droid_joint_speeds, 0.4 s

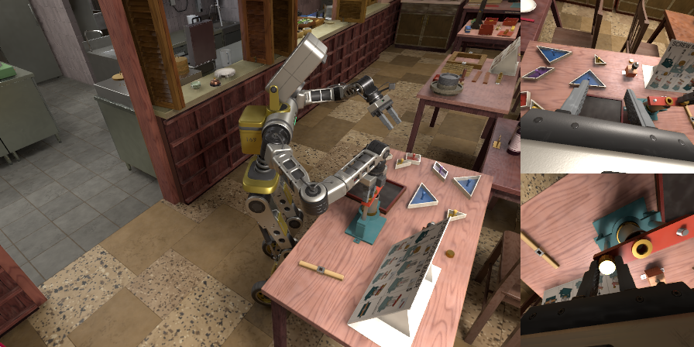R joints 78 59 -67 109 -92 104 -94, 418 -271 218, 0 0 -100, 61 79 0, 27. L joints 82 32 -57 108 -118 78 35, 527 38 369, 63 -44 -64, -57 -82 1, 60. Torso joints 435. Base. Camera 222 -1200 1009, -18 78 -60, 98 19 -6

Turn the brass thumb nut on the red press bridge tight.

[0.07, 0.01, -0.07, 0.00, 0.04, -0.03, 1.74, 1.00, 0.01, -0.01, 0.01, -0.01, 0.01, 0.01, 0.00, 0.46, -0.006, 0.000, 0.000, 0.000]
